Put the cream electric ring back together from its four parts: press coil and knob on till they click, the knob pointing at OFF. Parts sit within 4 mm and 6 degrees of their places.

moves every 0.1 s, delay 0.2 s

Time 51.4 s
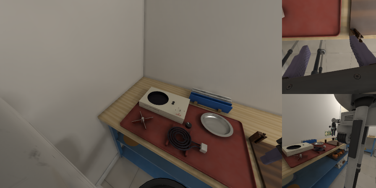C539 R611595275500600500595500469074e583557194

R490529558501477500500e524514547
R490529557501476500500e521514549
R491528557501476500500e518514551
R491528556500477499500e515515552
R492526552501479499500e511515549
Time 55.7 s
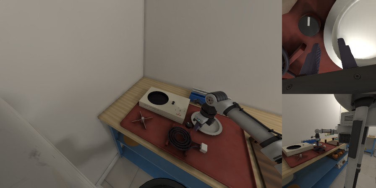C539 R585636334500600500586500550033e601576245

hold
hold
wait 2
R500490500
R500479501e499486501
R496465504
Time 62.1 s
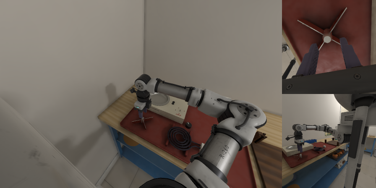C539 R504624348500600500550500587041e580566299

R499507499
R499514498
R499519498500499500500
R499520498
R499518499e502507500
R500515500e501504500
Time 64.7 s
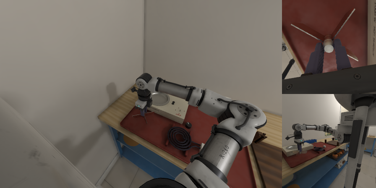C539 R505621351500600500549500587021e580566299

R534488550501500500500e493500508
R535495551e491502511
R535500550501500500500e489503513
R532502546e487504515
R527504540e487505514
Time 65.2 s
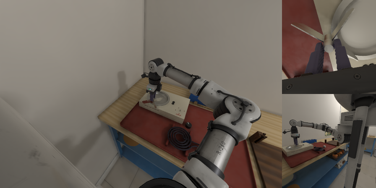C539 R521614375500600499549501587021e576563302

R520504530e489503511
R514503521
R507501511
hold
hold
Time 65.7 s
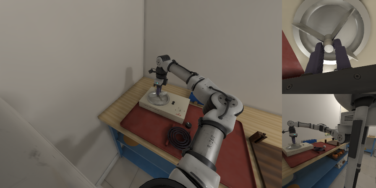C539 R532615391500600500549501587021e570565309

R500500500
hold
R501504500
R500510500
R501516499
R500518500
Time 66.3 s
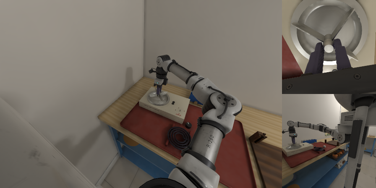C539 R532616391500600500549500587021e570565309

R500517500
R499513500
R500508500
R501504500
hold
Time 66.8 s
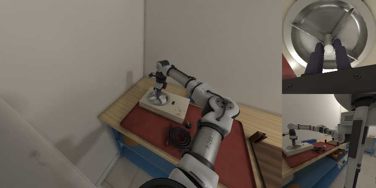C539 R532624391500600500549500587021e571570309

hold
hold
R500500500500500500514
hold
hold
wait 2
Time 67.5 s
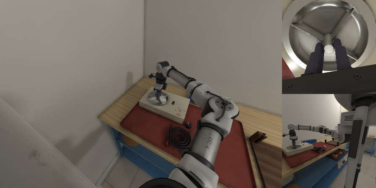C539 R533625391500600500549500587021e571570309

hold
R500494500
R499485500
R502474494e503483493
R507469484
R517473469500500500520
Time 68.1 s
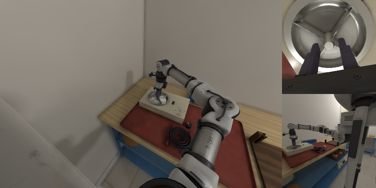C539 R533622391500600500549500587035e571569309

R525487455
R530500445e539499450
R532507441e538503445
R532509441e534504442
R532511441499501500500e529505441
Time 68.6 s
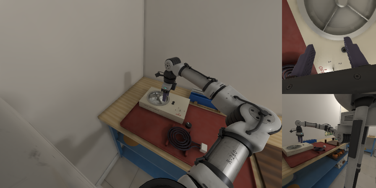C539 R541613375500600501549500587055e583564294

R531513441e525507439
R531513441e521509436
R531513441e516510435
R532512441e511511434
R532512441e506511432
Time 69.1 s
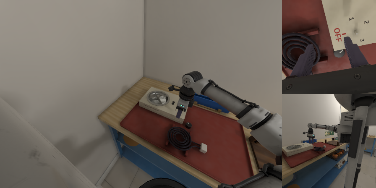C539 R559618343500600501550499587055e597567264

R532513441e501513431
R530512444e496512434
R526511450e492510441
R521509459e490507454
R516506470
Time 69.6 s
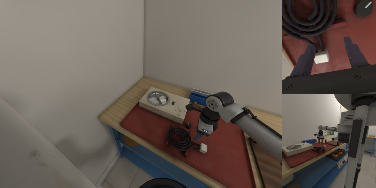C539 R573624317500600501550499587055e600573230

R510503482
R504501492499500500500
R501501498
hold
hold
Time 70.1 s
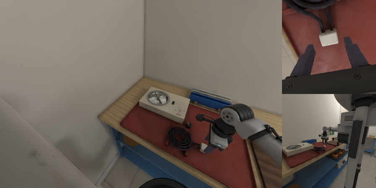C539 R580626304500600500550500587055e596575215

R498506501
R497512502
R498518502
R500519501
R500518500
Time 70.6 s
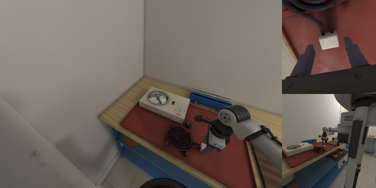C539 R580629304500600500550500587055e597576215

R500514500
R500508500
hold
hold
R500500500500500500460
